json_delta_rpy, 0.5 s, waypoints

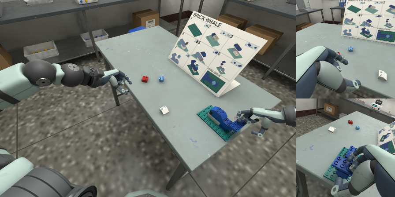R 468 -232 883, -39 35 -85, 63 78 3, 28, tips 13 11 91, 13 67 91, 5 37 62, -8 34 55. L 466 224 952, 8 -71 -70, -99 -12 0, 28, tips 13 -11 104, 13 -67 105, 5 -37 62, -8 -34 55. Base. Camera 127 25 1332, 62 21 -76, 32 -95 0

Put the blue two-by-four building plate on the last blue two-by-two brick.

{"right": {"position": {"x": -1.6, "y": -2.0, "z": -1.2}, "rotation": {"roll": 0.0, "pitch": 0.1, "yaw": 0.1}, "thumb": {"thumb_x": 0.1, "thumb_y": 0.1, "thumb_z": 0.0}, "index": {"index_x": 0.4, "index_y": 0.6, "index_z": 0.1}, "middle": {"middle_x": 0.0, "middle_y": 0.0, "middle_z": 0.2}, "ring": {"ring_x": 0.0, "ring_y": 0.3, "ring_z": 0.3}}, "left": {"position": {"x": 0.1, "y": 0.0, "z": -0.2}, "grip": 0.34, "thumb": {"thumb_x": -0.2, "thumb_y": 0.0, "thumb_z": 0.0}, "index": {"index_x": -0.2, "index_y": 0.0, "index_z": 0.0}, "middle": {"middle_x": 0.0, "middle_y": 0.0, "middle_z": 0.1}, "ring": {"ring_x": 0.0, "ring_y": 0.0, "ring_z": 0.1}}, "base": {"forward": 0.0, "left": 0.1, "turn_left": 0.0}}
